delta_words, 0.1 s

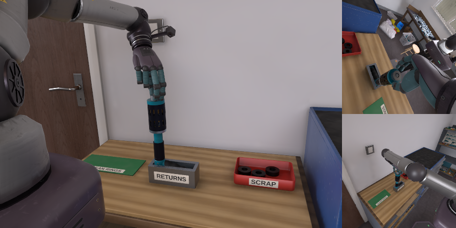R -54 176 769, 0 100 0, 33 0 -94, 43, tips 14 18 124, 24 76 125, 6 76 125, -10 41 62, -22 40 56. Base. Camera 466, -1 30 95, 100 5 0

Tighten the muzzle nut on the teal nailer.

Rt500500500i500499500m500500500r500499504l501499504 B500500500
